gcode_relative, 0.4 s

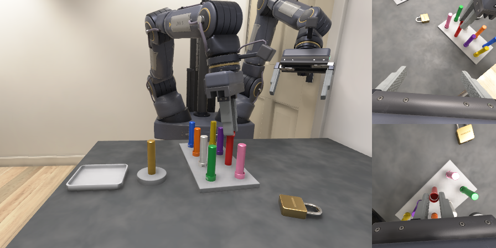R 627 4 95, 9 15 -98, 87 -50 0, 19. L 519 195 166, 47 -33 -82, -58 -82 0, 110. Camera 1083 -102 226, -97 2 -26, 1 100 2

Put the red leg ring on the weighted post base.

T1 G91 G1 X0.3 Y-0.3 Z-7.0 A0.0 B0.0 C0.0 S13.4
